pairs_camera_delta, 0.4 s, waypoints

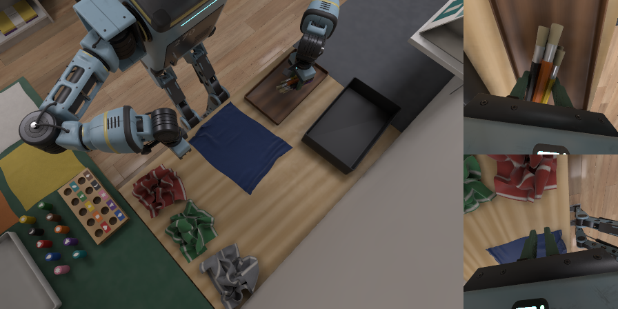R -180 -10 926, 0 34 94, -70 -67 24, 16. L 258 -293 1095, -1 33 94, -42 -86 30, 44. Base. Camera 1004, 0 -33 -94

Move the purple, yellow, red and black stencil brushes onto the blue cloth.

R: position x=+0 y=+0 z=+0 | L: position x=-109 y=+98 z=-39 rotation rx=+0.4 ry=-3.8 rz=-10.3 grip=-3
